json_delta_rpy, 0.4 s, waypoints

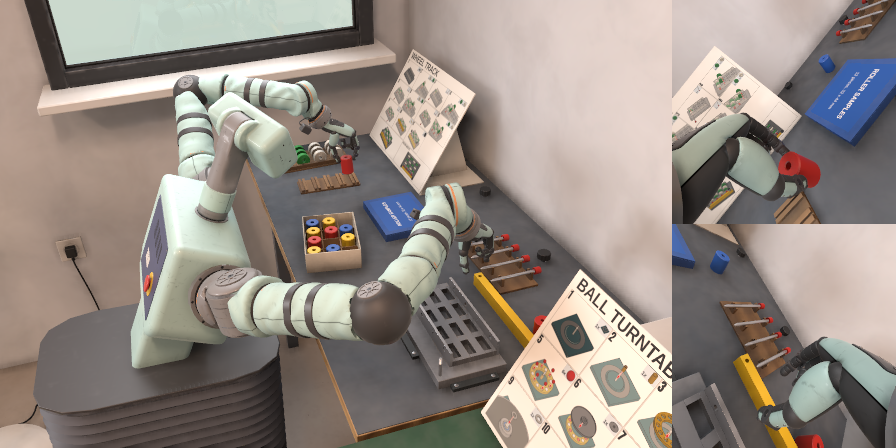R 638 -205 888, 3 -1 -100, 94 34 2, 28, tips 12 11 104, 12 68 106, 5 36 62. L 535 330 900, 6 -3 -100, -98 17 -6, 16, tips 13 -19 104, 12 -58 105, 6 -37 53. Base. Camera 111 -1150 1648, 21 82 -53, 96 -29 -6

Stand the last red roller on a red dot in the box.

{"right": {"position": {"x": 70.3, "y": -121.9, "z": -7.8}, "rotation": {"roll": 0.5, "pitch": 1.3, "yaw": -8.2}, "thumb": {"thumb_x": 0.1, "thumb_y": -0.3, "thumb_z": 0.0}, "index": {"index_x": 0.0, "index_y": 0.2, "index_z": 0.0}, "middle": {"middle_x": 0.0, "middle_y": 0.1, "middle_z": -0.2}}, "left": {"position": {"x": -44.7, "y": -144.0, "z": -1.2}, "rotation": {"roll": -0.3, "pitch": -1.9, "yaw": -25.8}, "grip": 0.01, "thumb": {"thumb_x": 0.4, "thumb_y": -11.6, "thumb_z": -2.6}, "index": {"index_x": 1.3, "index_y": 9.9, "index_z": -2.1}, "middle": {"middle_x": 0.0, "middle_y": 0.0, "middle_z": 0.6}}, "base": {"forward": -0.1, "left": 0.0, "turn_left": 0.0}}
